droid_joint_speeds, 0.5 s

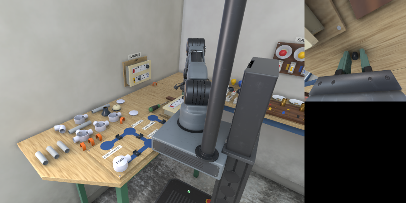R joints 64 56 84 0 41 48, 290 -473 19, 0 0 -100, 93 -38 0, 26. Torso joints 577. Base. Camera -163 720 626, 48 -75 -46, -84 -54 0

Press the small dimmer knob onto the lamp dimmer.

[0.00, -0.02, 0.01, 0.00, 0.01, 0.00, 0.92, 0.000, 0.000, 0.000, 0.000]
